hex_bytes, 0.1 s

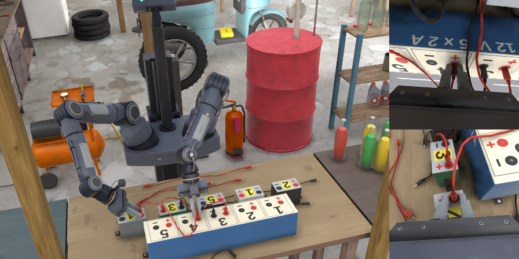R -288 1179 1298, 70 71 10, 14 0 -99, 22. L -52 1141 1236, 13 82 -56, 97 0 22, 11. Base. Camera 1282, -3 53 85, 100 5 0

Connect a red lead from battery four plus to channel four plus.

800800800800800800C2F800800800800800800C8B800800800
